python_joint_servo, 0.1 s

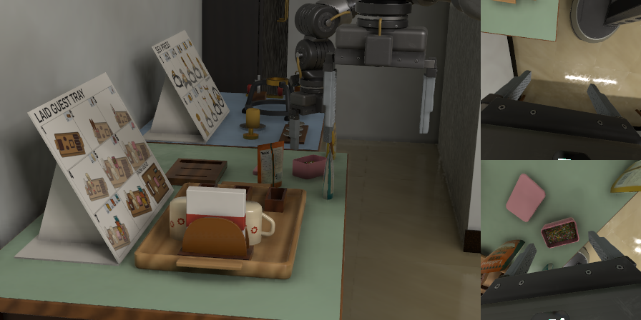R joints 98 66 -119 99 -68 0 -14, 448 -507 85, 0 0 -100, -69 -73 0, 102. L joints 143 50 -122 140 -73 29 -104, 360 321 323, 0 0 -100, -99 15 0, 110. Torso joints 741. Base. Camera 439 1334 546, 9 -96 -27, -99 -10 2
right.servo_j([1.717, 1.154, -2.081, 1.733, -1.189, -0.006, -0.248])
right.gripper.move(0.102)
left.servo_j([2.488, 0.866, -2.128, 2.438, -1.266, 0.502, -1.808])
left.gripper.move(0.110)
torso.move(0.741)
base.move(0.000, 0.000, 0.000)

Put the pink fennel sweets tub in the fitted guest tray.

right.servo_j([1.670, 1.138, -2.087, 1.714, -1.143, -0.022, -0.285])
left.servo_j([2.487, 0.865, -2.128, 2.436, -1.266, 0.502, -1.809])
